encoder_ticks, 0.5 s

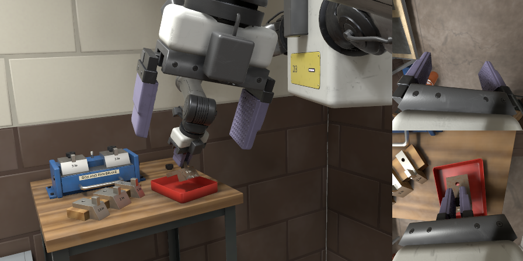R joints 78 43 -115 133 -137 101 150, 370 -232 98, 33 -42 -85, -79 -61 0, 12. L joints -34 72 54 132 91 -95 135, 327 452 310, 28 -16 -95, -93 -30 -23, 94. Torso joints 593. Base. Camera 327 812 371, 0 -98 -18, -100 1 -5
2930,2536,741,3562,491,3194,3754,12,1662,2864,2658,3550,3080,972,3589,94,593,0,0,2048

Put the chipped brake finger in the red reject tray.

2892,2521,717,3519,450,3166,3759,0,1662,2864,2657,3550,3079,973,3589,94,593,0,0,2048
